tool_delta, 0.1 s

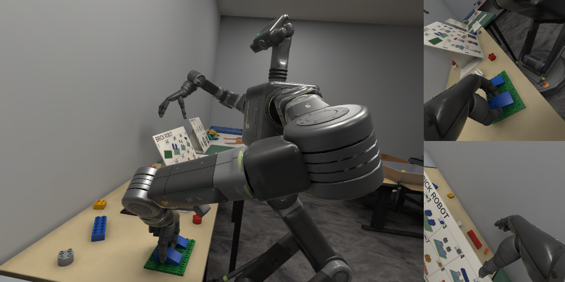R -185 70 1063, 0 100 0, -95 0 -31, 96, tips 15 -12 123, 21 106 124, 4 106 125, -13 107 122, -28 104 102. L -76 359 470, 0 100 1, -11 1 -99, 25, tips 15 -25 124, 25 -65 125, 6 -66 124, -10 -43 56, -22 -42 51. Base. Camera 390, 2 16 99, 100 -10 0

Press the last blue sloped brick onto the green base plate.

R500501500500500500500t500500500i500500500m500500500r500500500l500500500 L502500519500501500485t505462483i497519493m499517492r500500500l500500500 B500500500
